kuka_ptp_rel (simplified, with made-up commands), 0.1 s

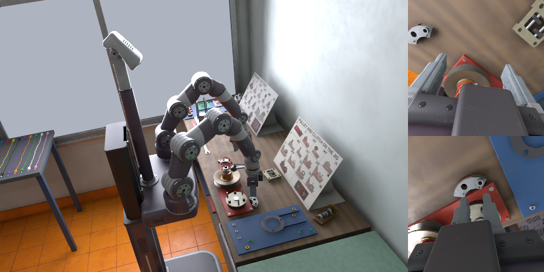R joints -18 22 36 95 1 27 37, 408 -73 91, -1 0 -100, -33 -94 0, 24. L joints 0 30 10 108 0 31 30, 446 188 140, 1 0 -100, 50 -87 1, 94. Torso joints 696. Base. Camera 43 -1240 1188, 12 84 -53, 97 -21 -11

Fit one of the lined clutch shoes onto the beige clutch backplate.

R: PTP_REL {A1 0.76, A2 0.64, A3 -0.05, A4 -0.59, A5 0.03, A6 0.01, A7 -0.80}
